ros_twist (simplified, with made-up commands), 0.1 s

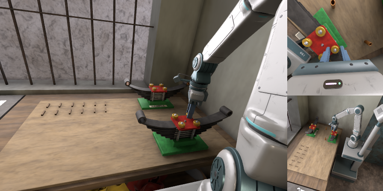R 404 -105 147, 0 0 -100, 87 -49 0, 34. Base. Camera -32 256 462, 86 -27 -44, -25 -96 11

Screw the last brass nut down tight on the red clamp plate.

twist: {linear: {x: 0.001, y: 0.005, z: 0.000}, angular: {x: 0.00, y: 0.00, z: 1.75}}
gripper: {position: 0.034}
cmd_vel: {linear: {x: 0.000, y: 0.000}, angular: {z: 0.00}}
